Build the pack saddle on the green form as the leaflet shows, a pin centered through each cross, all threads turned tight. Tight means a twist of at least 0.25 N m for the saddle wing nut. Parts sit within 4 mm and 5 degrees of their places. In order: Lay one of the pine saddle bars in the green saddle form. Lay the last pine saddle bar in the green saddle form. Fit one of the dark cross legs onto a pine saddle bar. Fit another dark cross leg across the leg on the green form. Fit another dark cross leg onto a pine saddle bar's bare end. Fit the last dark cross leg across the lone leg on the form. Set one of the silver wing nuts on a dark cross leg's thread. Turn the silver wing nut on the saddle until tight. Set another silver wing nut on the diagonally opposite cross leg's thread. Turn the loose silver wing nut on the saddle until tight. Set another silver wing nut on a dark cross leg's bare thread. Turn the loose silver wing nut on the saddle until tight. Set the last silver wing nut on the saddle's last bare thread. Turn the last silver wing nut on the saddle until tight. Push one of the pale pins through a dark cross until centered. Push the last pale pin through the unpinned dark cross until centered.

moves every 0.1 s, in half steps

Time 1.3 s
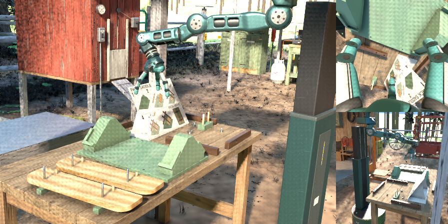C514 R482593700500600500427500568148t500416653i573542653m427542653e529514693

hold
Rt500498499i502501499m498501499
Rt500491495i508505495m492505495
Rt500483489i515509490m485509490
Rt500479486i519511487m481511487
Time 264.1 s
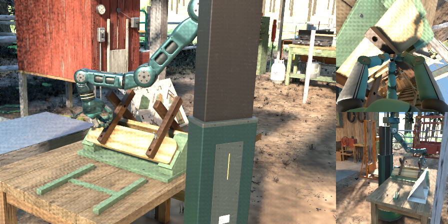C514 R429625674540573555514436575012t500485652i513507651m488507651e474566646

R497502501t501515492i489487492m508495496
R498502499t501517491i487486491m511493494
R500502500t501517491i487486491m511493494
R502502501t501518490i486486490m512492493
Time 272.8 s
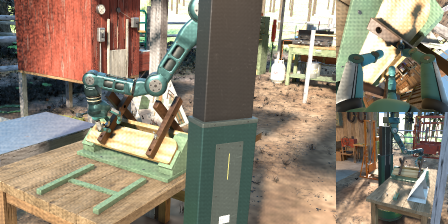C514 R437625667540571558533430563049t500469653i531518653m473515652e485574642

R501528468
R481530476i494497499
R463528491i494497499
R459514502
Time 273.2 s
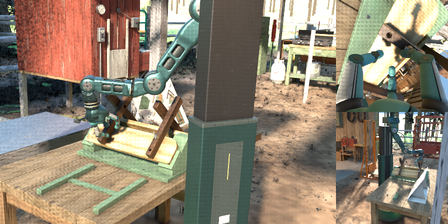C514 R434630664541570558534429562044t500469653i525515652m473515652e483572640

R465494496
R479474494
R494458517i503502501
R504458542
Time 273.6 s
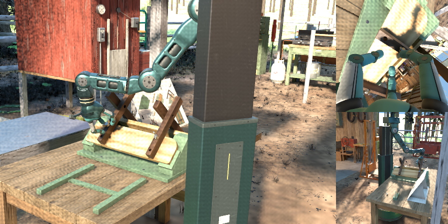C514 R430626664540571558533430563044t500469653i525514652m473515652e479570640

R514486545
R520510528
R528512506
R533504486
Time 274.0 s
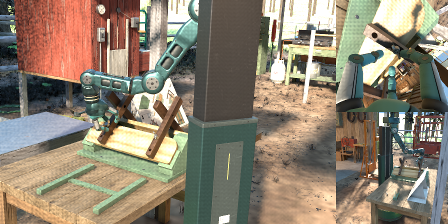C514 R434625671541571558533430563045t500469653i526515653m473515652e482572643

R529508472
R518518466
R501528468
R481532476i494497498
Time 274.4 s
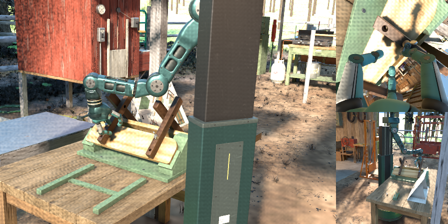C514 R438627665541570558534429562048t500469653i531518653m473515652e486574641

R463528491i494497498
R460518505
R472510507
Ri502501501
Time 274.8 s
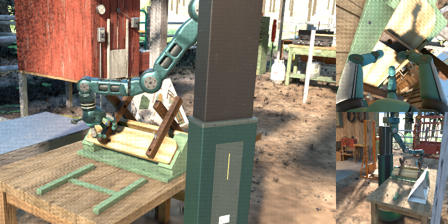C514 R432631665541570558533429562042t500469653i522513650m473515652e480571640

Ri504503502
Ri506503502
R497496501i507504503
R492484493i507504503
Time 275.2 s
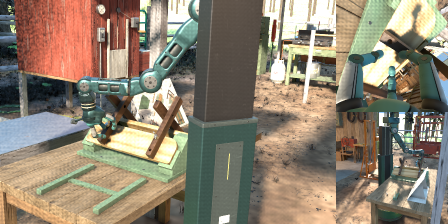C514 R431630664540571558533430563043t500469653i524514652m473515652e480570640

R489470494i507504503
R496456518i505503501
R505458540i500500499
R512486543i498499499
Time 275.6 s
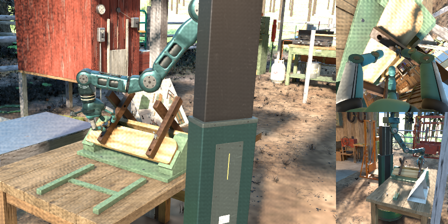C514 R431623667540571558533430563047t500469653i529517653m473515652e479570642

R520512528
R530512506
R533504486
R527508471
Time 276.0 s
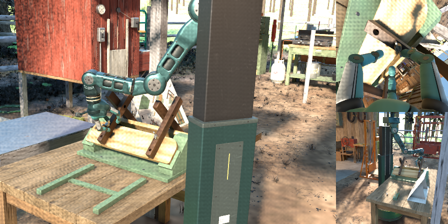C514 R436625669540571558533430563048t500469653i530517653m473515652e484573642

R516518467
R500528470i496497499
R483532477i494496498
R465528492i494496498
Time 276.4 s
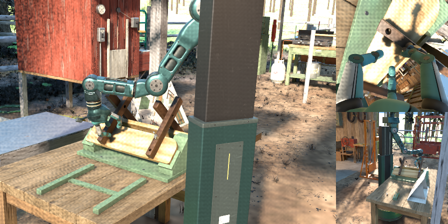C514 R436629664541570558534429562047t500469653i528516653m473515652e485574640

R457514502
R463494495
R477476494i501501501
R494458517i502501501
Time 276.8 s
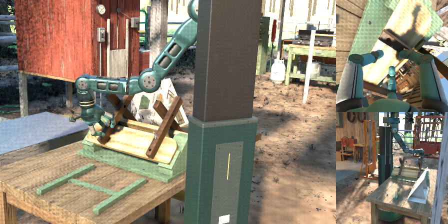C514 R430627664541571558533429563044t500469653i525514651m473515652e479570640

R507458541i502501501
R514484543i502501501
R519510530
R527512508
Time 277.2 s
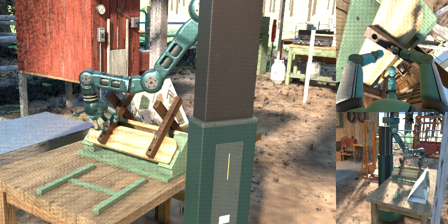C514 R433625671541571558533430563045t500469653i526515652m473515652e481571643

R533504486
R528508470
R518518466
R501528468
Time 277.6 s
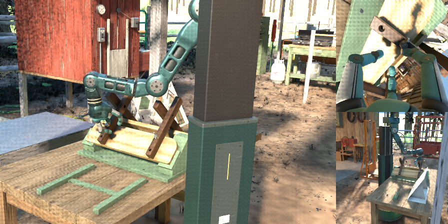C514 R438627666540571558534429562049t500469653i532518654m473515652e486574641

R483532477i494496498
R462528493i494496498
R457514502
R464494494
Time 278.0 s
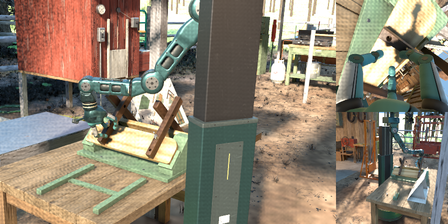C514 R432630664541570558534429562043t500469653i523513651m473515652e481571640

R479476494i501501501
R494458517i502501501
R506458543i502501501
R514484543i502501501
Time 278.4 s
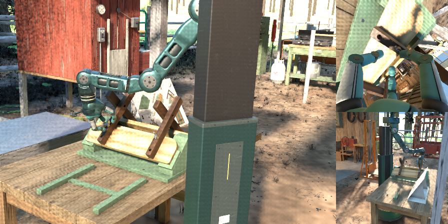C514 R431623669540571558533430563045t500469653i526515652m473515652e479570642

R520510528
R528512506
R533504486
R529508472
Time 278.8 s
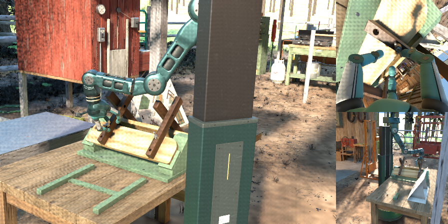C514 R436625669540571558533430563048t500469653i530517653m473515652e484573643

R518518466
R501528468
R483532477499498497500i494496498
R464528494497496497500i494496498
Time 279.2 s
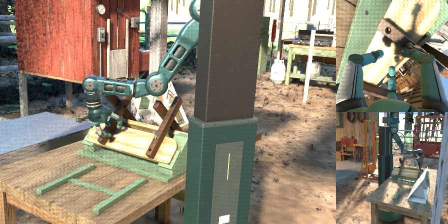C514 R437629665541570558533429562047t500469653i529517653m473515652e485574640

R457514502497496497500
R463494495496496499500
R479474494496496499500
R496456518496496499500i502501501
